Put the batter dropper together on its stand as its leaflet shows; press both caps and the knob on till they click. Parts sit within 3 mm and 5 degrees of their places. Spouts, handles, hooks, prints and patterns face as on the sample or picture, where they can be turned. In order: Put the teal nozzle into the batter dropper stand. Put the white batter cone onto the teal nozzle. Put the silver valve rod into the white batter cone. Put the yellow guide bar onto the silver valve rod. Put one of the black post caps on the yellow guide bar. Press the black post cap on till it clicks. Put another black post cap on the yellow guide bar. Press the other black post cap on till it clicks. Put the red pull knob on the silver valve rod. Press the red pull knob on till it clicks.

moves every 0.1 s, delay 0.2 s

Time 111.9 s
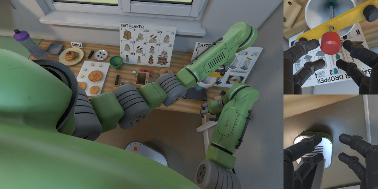C562 R592659306499600505593503463027t518478647i518521647m482521646r482479647e557610236 L602626365523593530420500560038t518527646i518473647m482481645r482520645e525594308 E527562

L498490499
L498486499
L499487498
L499490499
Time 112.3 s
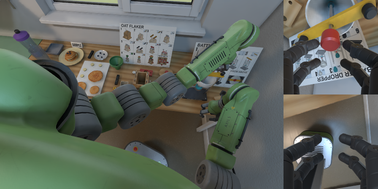C562 R592659306499600505593503463027t518478647i518521647m482521646r482479647e557610236 L601623365523593530420500560037t518526646i518473647m482474646r482526646e526593308 E527562

L498495499
hold
hold
hold
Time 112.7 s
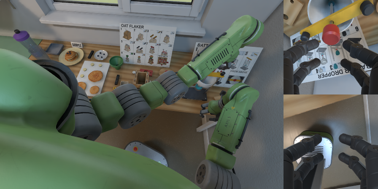C562 R592659306499600505593503463027t518478647i518521647m482521646r482479647e557610236 L601621365523593530420500560037t518526646i518473647m482474646r482526646e526592308 E527562

Lt500495500i500505500m500504500r500495500
hold
Lt500495500i500505500m500504500r500495500
Lt500495500i500505500m500504500r500495500
Lt500496500i500505500m500504500r500495500
Lt500495500i500505500m500504500r500495500
